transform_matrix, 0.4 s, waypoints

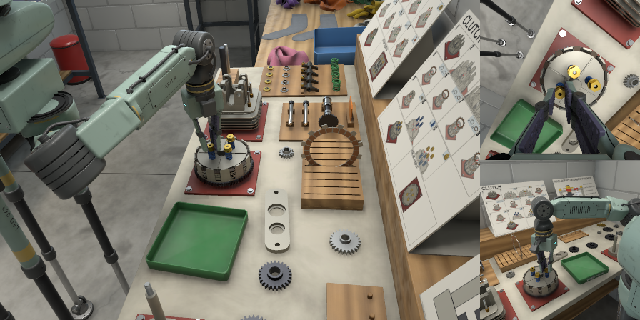R 577 76 117, 0 0 -100, 83 55 0, 16. Base. Camera 831 -716 691, -18 77 -61, 98 16 -9
matrix: -0.551 0.834 0.000 0.577 0.834 0.551 -0.002 0.076 -0.002 -0.001 -1.000 0.117; gripper: 0.016
base: 0.000 0.000 0.000

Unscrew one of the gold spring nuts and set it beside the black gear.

matrix: -0.650 0.760 0.001 0.576 0.760 0.650 -0.001 0.076 -0.001 0.000 -1.000 0.117; gripper: 0.000
